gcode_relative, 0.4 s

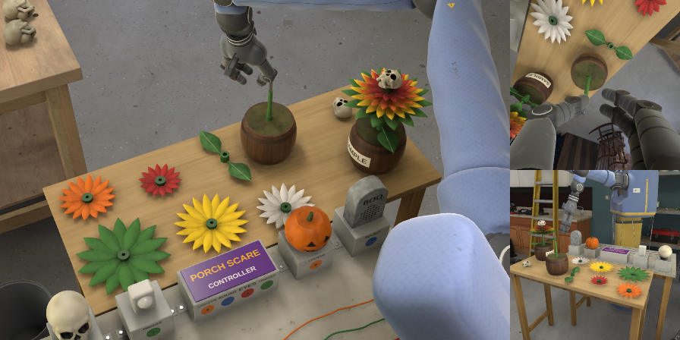R 762 -744 297, 1 -35 -94, 100 3 0, 19, tips 0 -21 177, 15 21 178, -15 20 178. Base. Camera 99 415 1499, 32 -57 -76, -86 -51 2

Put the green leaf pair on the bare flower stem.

G91 G1 X32.4 Y53.4 Z-62.5 A0.0 B-0.2 C3.2 S35.5
M100 (thumb) 0.0 -2.0 -0.4
M100 (middle) 0.0 1.5 -0.2
M100 (base) 0.0 -0.1 -0.1
